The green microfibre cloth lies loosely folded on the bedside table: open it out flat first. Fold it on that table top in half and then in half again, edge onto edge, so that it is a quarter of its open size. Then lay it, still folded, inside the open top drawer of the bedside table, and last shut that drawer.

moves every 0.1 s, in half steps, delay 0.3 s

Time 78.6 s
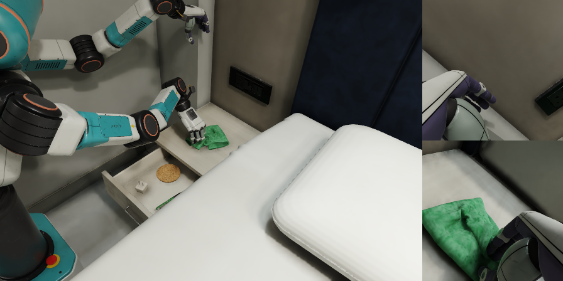C544 R500725490501600506572503431018t515531622i521564623m504564623r488565619l472567607e458662427 L500633525518597519433526430060t515490622i521415623m504415623r488414620l473413605e406639495

R500500498t500496500i500505501m500505501r500504500l501503500
R503500497t500493500i500509501m500510501r500507500l501506500
R506502493t500490500i500514500m500515500r500510500l500510500e510500490
R509502490t500489500i500517499m500518499r500511500l500511499e515500487
R511502488t500488500i500519498m500520499r500511500l500511498e513502487
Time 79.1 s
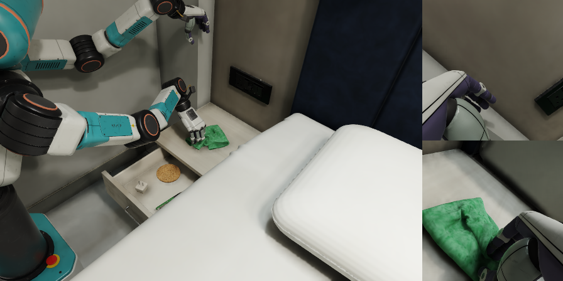C544 R500725490501600506572503431021t515529622i521566623m504565623r488567619l472568607e458661427 L500633525518597518433526430060t515490622i521415623m504415623r488414620l473413605e406639495

R511502488t500488500i500520498m500521499r500511500l500510498e509504488
R509502486t500488500i500517498m500520498r500511500l500510497
R509502486t500488500i500516497m500519498r500512500l500510497 L498498500
R511502488t500488500i500515495m501517498r500511500l500509497 L499500504
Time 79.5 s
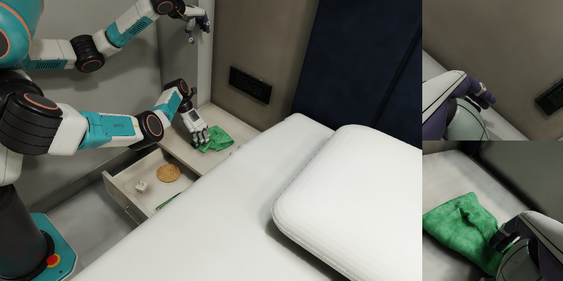C544 R502726488501600506572503431058t515514622i521588622m504587622r488581620l473583606e461662425 L500633525518597518433526430060t515490622i521415623m504415623r488414620l473413605e406639495

R510502492t500488499i500514494m501515498r500508500l500508497
R510502494t500492500m500510499r500508500l499507497
R510500492t500495500i500497501m500504500 L498498500
R506500491i500490504m500499502
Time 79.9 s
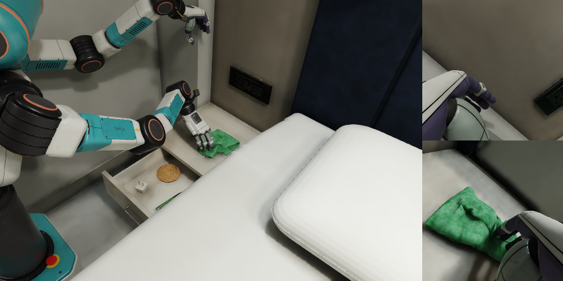C544 R504726485501600505572503431089t515502622i521605619m504607620r487594620l472593603e462663422 L500633525518597518433526430060t515490622i521415623m504415623r488414620l473413605e406639494

R506502493m500495503
R505500495i500493503m499493503
Rm499493503 L500498500
Ri500497501m499492502
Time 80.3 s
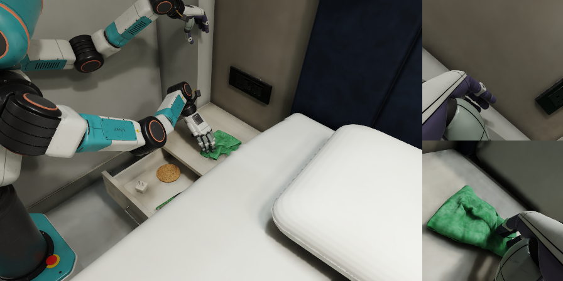C544 R506726484501600505572503431093t515495622i521603619m505611621r487600620l472598600e463663421 L500633525518597518433526430060t515490622i521415623m504415623r488414620l473413605e406639494

Ri501498501m499492502
Rm499491501
Rm499491501
R496496501m499491501 L498498500
